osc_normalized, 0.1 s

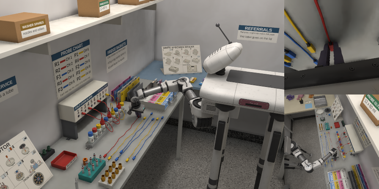R 752 -239 865, 0 -42 -91, 100 -1 0, 11. Base. Camera 18 1495 1934, 34 -84 -43, -93 -38 0

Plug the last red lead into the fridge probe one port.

[0.008, 0.051, 0.088, 0.022, -0.019, -0.021, 1.00, 0.000, 0.000, 0.000]
